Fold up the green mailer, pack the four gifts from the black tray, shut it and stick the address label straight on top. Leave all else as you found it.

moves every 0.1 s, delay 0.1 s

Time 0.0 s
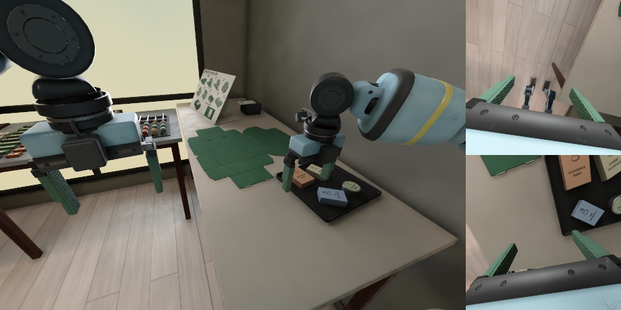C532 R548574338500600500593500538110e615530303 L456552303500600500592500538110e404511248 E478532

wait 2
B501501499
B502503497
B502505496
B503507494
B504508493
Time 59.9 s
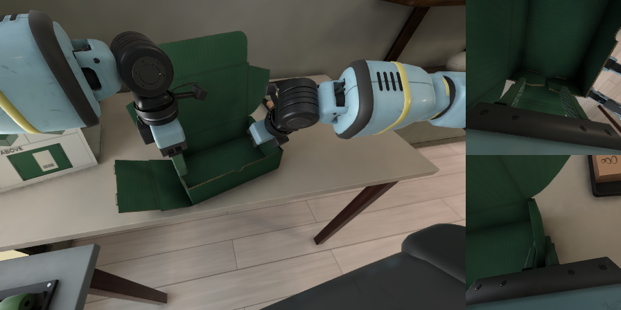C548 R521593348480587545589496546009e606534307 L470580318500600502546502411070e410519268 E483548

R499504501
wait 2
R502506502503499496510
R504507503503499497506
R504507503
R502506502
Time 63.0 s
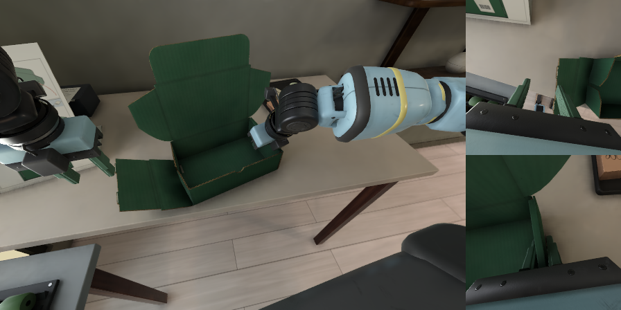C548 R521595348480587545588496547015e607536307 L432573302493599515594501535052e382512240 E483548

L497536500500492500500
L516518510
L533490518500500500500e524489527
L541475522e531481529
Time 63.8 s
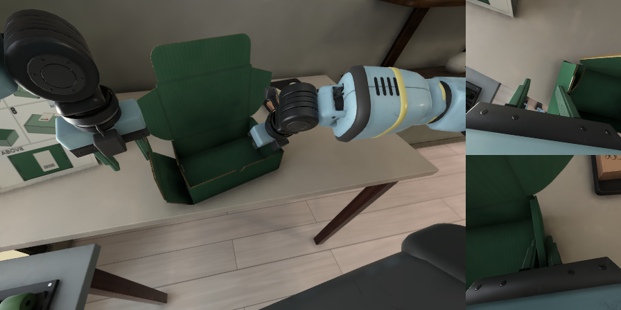C548 R522595348480587545588496547015e607536307 L451571312492598516588500547051e395509254 E483548

L540505521509501505500
L532514518511501506500
L523521513512500506500e526499514
R499507501 L514528507511500506500
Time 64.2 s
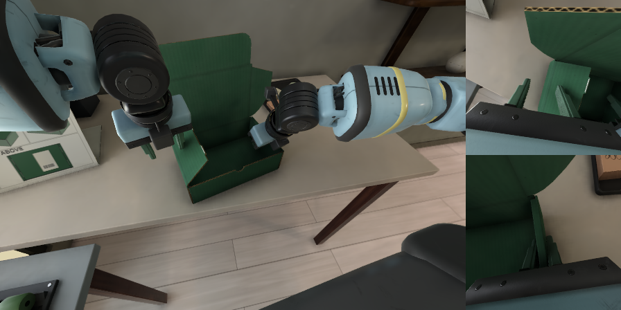C548 R522595348480587545588496547015e607536307 L466573320484595529588500547051e409507263 E483548

L506531503510501505500
L501533501508501504500
L498533500507500503500
L497531499504500503500e505510506
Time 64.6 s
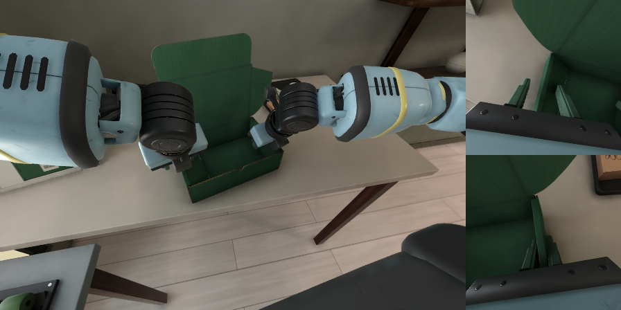C548 R522595348480587545588497547015e607536307 L469585321478588542588500547052e415509267 E483548

L497527499
L497516500
L498506500
hold
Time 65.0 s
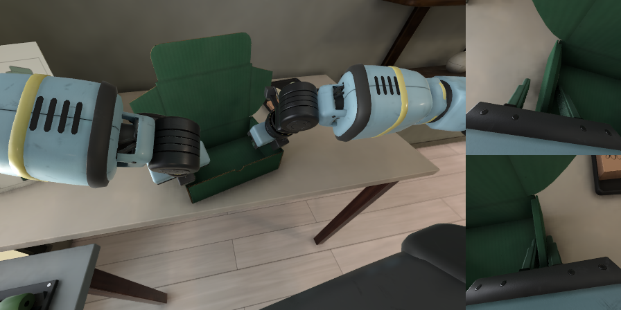C548 R521595348480587545588496547015e607536307 L469593321477586545588499547052e417513269 E483548

L498503500
L498503500499500500460
L497501499498500501460
L495500499498499503460
L493499500498499504469
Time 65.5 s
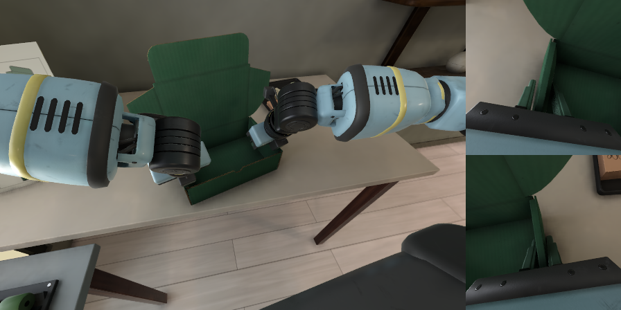C548 R521595348480587545588496547015e606536307 L469593321477587544589499546024e417513269 E483548

L495500500498499504500
L498500501497499504500
L498500501497499504500
L499501501497499504500
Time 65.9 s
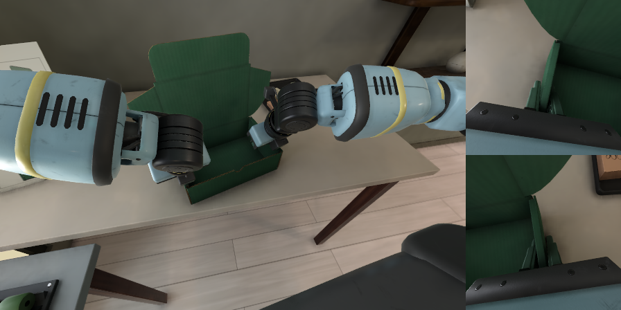C548 R521595348480587545588496547015e606536307 L468593320473587542588504546012e418513270 E483548

L498503501497499505500
hold
hold
L496506500497497505506
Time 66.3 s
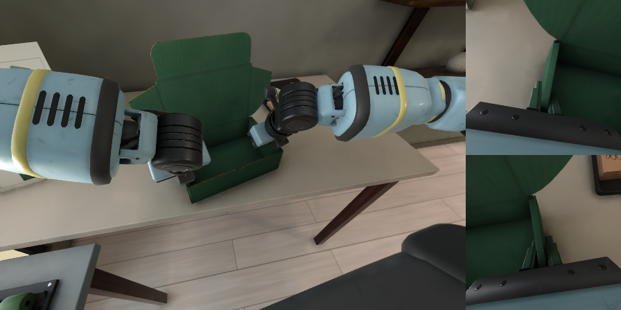C548 R521595348480587545588496547015e607536307 L469592321475586543589504545009e418512269 E483548

L495508499498497504500
L495508499
L497506500498498503500
L498508500
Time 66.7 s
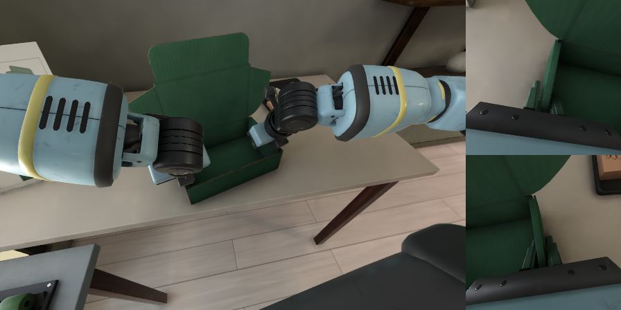C548 R521595348480587544588496547015e606536307 L468594320473586543589505546015e418513270 E483548

L497511500
L497514500
L497515500
L497516500
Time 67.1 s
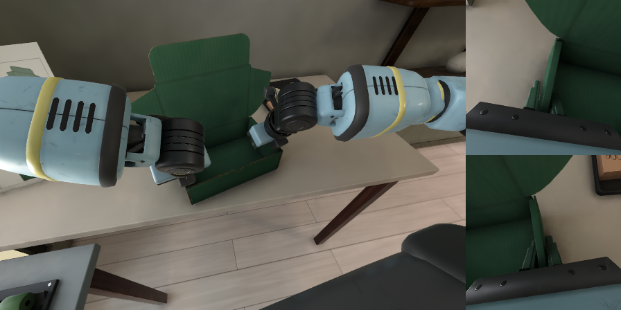C548 R521595348480587545588496547015e606536308 L468595320473587542589506546015e418514270 E483548

hold
hold
hold
R500507502 L498507504503499499500e500500500
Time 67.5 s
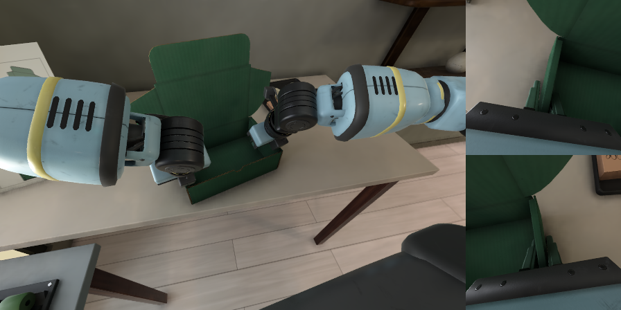C548 R521595348480587545588496547015e606536308 L468595320473588540589506546015e418515271 E483548

R500507503 L499500506505499496500
L499496507
L500495505503500500500
L501495502
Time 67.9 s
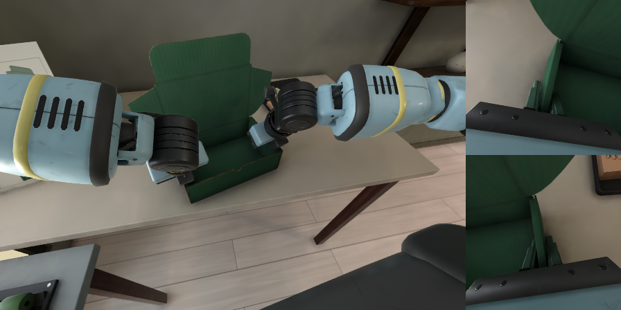C548 R521595348480587545588496547015e606536307 L468594321477587543588501547015e417514269 E483548

hold
hold
hold
L500501501500500500485
hold
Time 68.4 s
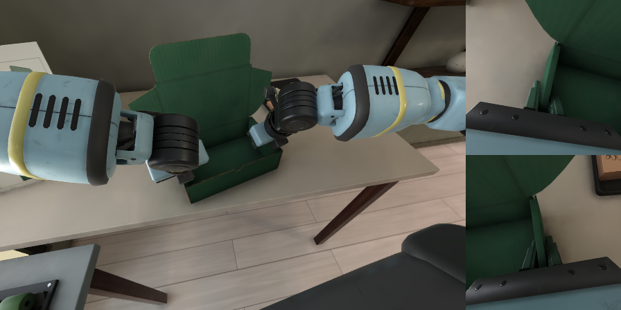C548 R521595348480587545588496547015e606536307 L468593321477587544588500547015e417513269 E483548

hold
L500501502
hold
L500502502
R500507502501501501500 L499503503500499500500
R497507506501504501500 L495503509500501500500
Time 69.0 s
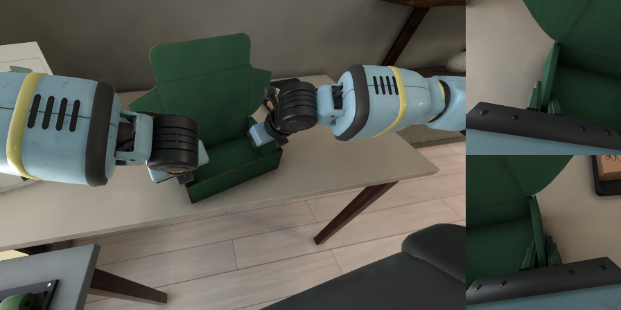C548 R521595348480587545588496547015e606536307 L468593321477587544589500546009e416513269 E483548

R493507510501508501500 L491503516500503500500
R490507513501510501500e483500508 L487503522500505500500
R490507512502510500500 L487503524500507500500
R493507508502506500500 L489503523500507500500
